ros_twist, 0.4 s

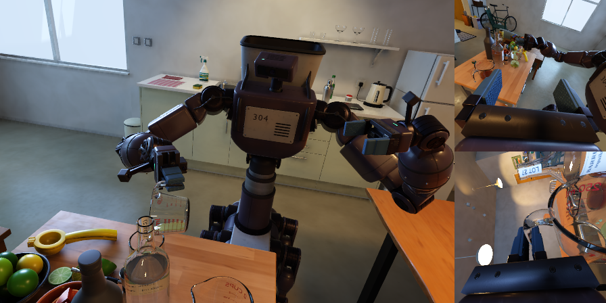R 668 -202 267, 82 58 0, 0 0 -100, 9. L 498 210 380, 22 -97 -14, -97 -23 5, 94. Camera 1176 -27 602, -90 -11 -42, -17 98 9

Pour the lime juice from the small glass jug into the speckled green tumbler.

right_twist: {linear: {x: 0.023, y: -0.066, z: 0.016}, angular: {x: 0.41, y: 0.14, z: 0.01}}
right_gripper: {position: 0.000}
left_twist: {linear: {x: 0.000, y: 0.000, z: 0.000}, angular: {x: 0.00, y: 0.00, z: 0.00}}
left_gripper: {position: 0.094}
